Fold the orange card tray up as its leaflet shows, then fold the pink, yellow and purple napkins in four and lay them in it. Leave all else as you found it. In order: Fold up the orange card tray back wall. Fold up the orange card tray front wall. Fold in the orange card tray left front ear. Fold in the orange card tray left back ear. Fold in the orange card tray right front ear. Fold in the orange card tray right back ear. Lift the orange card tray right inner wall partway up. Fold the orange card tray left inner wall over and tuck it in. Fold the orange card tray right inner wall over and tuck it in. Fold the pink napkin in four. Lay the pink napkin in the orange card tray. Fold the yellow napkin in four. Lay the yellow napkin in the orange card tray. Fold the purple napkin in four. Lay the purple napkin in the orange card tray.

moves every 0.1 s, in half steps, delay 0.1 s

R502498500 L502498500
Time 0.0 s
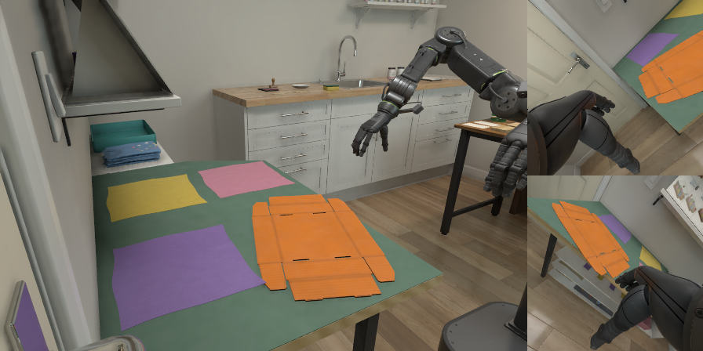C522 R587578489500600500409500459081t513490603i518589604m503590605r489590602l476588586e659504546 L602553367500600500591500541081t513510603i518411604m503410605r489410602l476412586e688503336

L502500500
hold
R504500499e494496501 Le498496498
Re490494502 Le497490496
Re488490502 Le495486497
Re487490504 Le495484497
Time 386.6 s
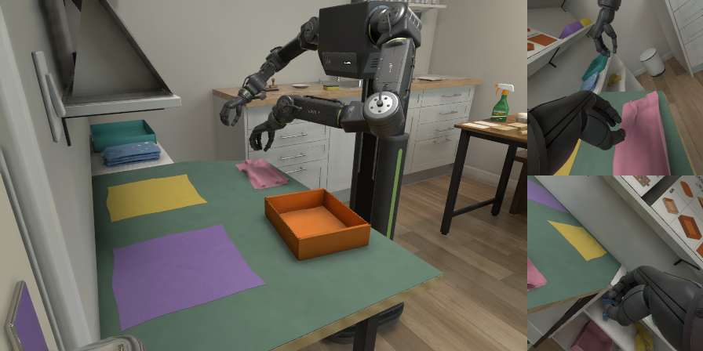C522 R471577581480597486419476447011t513530603i518552605m504556605r489557602l477558592e523519668 L504587527489599507582513444011t513470603i517448605m504445605r489443602l477442591e585545462

R552526457503506495500 L531510466500456500500
R553528454503506495500 L531512468500456500500
R555528454503506495500 L531512468500456500500
R555526454503506495500 L531512468498456500500
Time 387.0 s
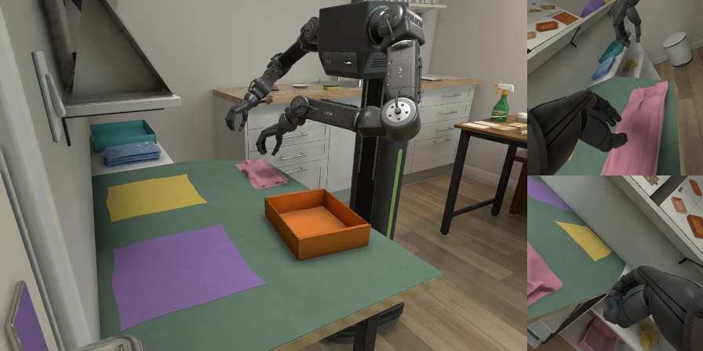C522 R478581574482598488417479449020t512524604i518556605m504556605r489557602l477558592e524528663 L509588520487599505594514468019t512476604i517444605m504444606r489443602l477442591e596549463

R555526454503506495500 L531512468498456500500
R553528454503506495500 L530514471498456500500e540518524
R553528454503506495500 L530512471498456500500
R553528456503506495500 L530512471498458500500
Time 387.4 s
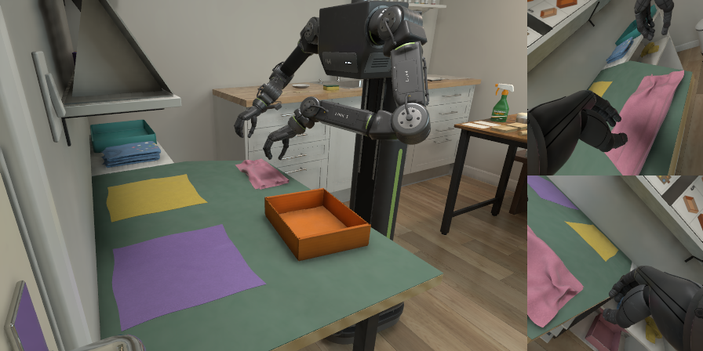C522 R487586566484598491414482451020t512524604i518556605m504556605r489557602l477558592e527539656 L514590514486599501599514493020t512476604i517444605m504444606r489443602l477442591e604553467

R553526456503506495500e516548453 L530512471500458500500
R553528456503504493500 L528516471500458498500
R546532462503506493500 L523524478501464496500
R539540469505506491500 L513532484501474492500
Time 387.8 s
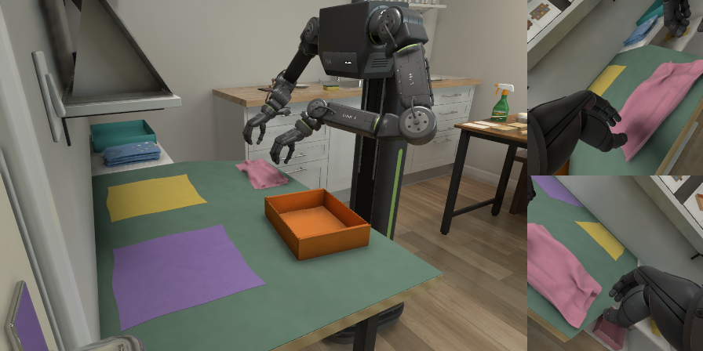C522 R496591559487599493412485454020t512524604i518556605m504556605r489557602l477558592e530548648 L519592509486599498597514518020t512476604i517444605m504444606r489443602l477442591e611556471

R532544474505508491500 L508538488502480489500
R529546477504508489500 L505540491502484489500
R520544484 L503540495501488492500
R513540494 L502538498
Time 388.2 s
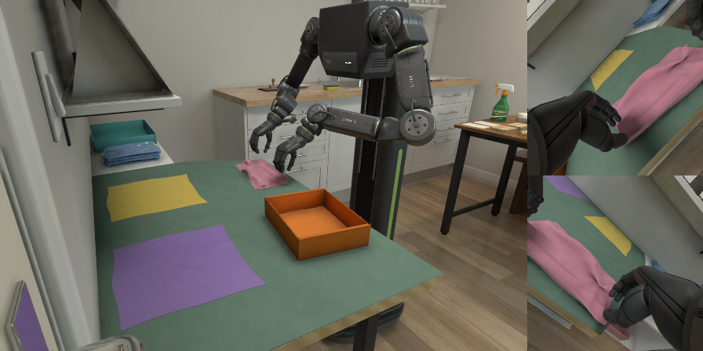C522 R502598553492600496410492458020t512524604i518556605m504556605r489557602l477558592e534554641 L521599506492600498594509532020t512476604i517444605m504444606r489443602l477442591e612558475

R506528499 L502526500
hold
L502504502
hold
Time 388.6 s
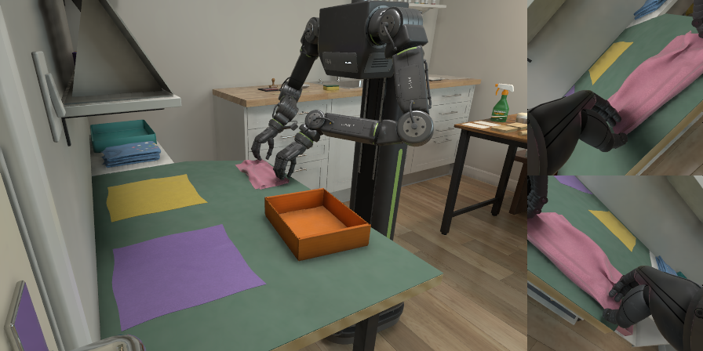C522 R503604552494600497409493459020t512524604i518556605m504556605r489557602l477558592e536556639 L521604505494600497593507535020t512476604i517444605m504444606r489443602l477442591e612559477

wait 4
R500500502 L500498502
hold
hold
R500498502
hold
